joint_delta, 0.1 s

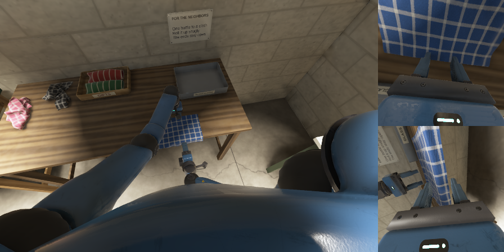R joints -56 -20 92 -72 -52 4, 397 -48 10, 91 0 -42, -42 0 -91, 47. L joints -25 39 47 0 -86 24, 598 -23 48, 0 0 -100, 2 100 0, 50. Torso joints 748. Base. Camera 95 -13 836, 47 -9 -88, -19 -98 0

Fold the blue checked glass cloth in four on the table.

R493520443444501566500 L499513460500526509500 B500500500
